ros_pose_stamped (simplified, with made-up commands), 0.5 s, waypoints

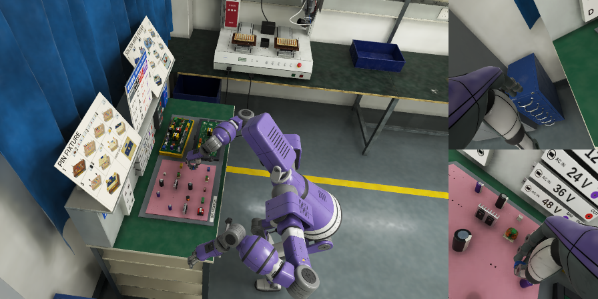R 546 -190 77, 0 0 -100, 100 -4 0, 3, tips 15 38 124, 24 55 125, 6 56 125, -10 40 60. L 420 380 196, 0 0 -100, -97 -26 0, 96, tips 15 12 123, 21 -106 124, 4 -106 125, -13 -107 122. Base. Camera 373 950 1480, 1 -68 -73, -100 -7 6
right_pose: {position: {x: 0.5458, y: -0.1904, z: 0.0767}, orientation: {x: -0.722, y: -0.692, z: 0.000, w: 0.000}}
right_gripper: {position: 0.0028}
right_thumb: {thumb_x: 0.0153, thumb_y: 0.0377, thumb_z: 0.1240}
right_index: {index_x: 0.0240, index_y: 0.0549, index_z: 0.1254}
right_middle: {middle_x: 0.0057, middle_y: 0.0561, middle_z: 0.1251}
right_ring: {ring_x: -0.0099, ring_y: 0.0402, ring_z: 0.0602}
left_pose: {position: {x: 0.4200, y: 0.3805, z: 0.1963}, orientation: {x: 0.793, y: -0.609, z: 0.002, w: 0.001}}
left_gripper: {position: 0.0960}
left_thumb: {thumb_x: 0.0150, thumb_y: 0.0120, thumb_z: 0.1231}
left_index: {index_x: 0.0211, index_y: -0.1057, index_z: 0.1242}
left_middle: {middle_x: 0.0040, middle_y: -0.1062, middle_z: 0.1253}
left_ring: {ring_x: -0.0126, ring_y: -0.1069, ring_z: 0.1215}
base: {forward: 0.0000, left: 0.0000, turn_left: 0.000}

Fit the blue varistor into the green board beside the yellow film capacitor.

right_pose: {position: {x: 0.5425, y: -0.3116, z: 0.0866}, orientation: {x: -0.722, y: -0.691, z: 0.000, w: 0.001}}
right_gripper: {position: 0.0000}
right_thumb: {thumb_x: 0.0164, thumb_y: 0.0474, thumb_z: 0.1201}
right_index: {index_x: 0.0227, index_y: 0.0487, index_z: 0.1233}
right_middle: {middle_x: 0.0054, middle_y: 0.0512, middle_z: 0.1229}
right_ring: {ring_x: -0.0100, ring_y: 0.0421, ring_z: 0.0564}
left_pose: {position: {x: 0.4204, y: 0.3804, z: 0.1974}, orientation: {x: 0.793, y: -0.609, z: 0.001, w: 0.002}}
base: {forward: -0.0001, left: 0.0006, turn_left: 0.000}
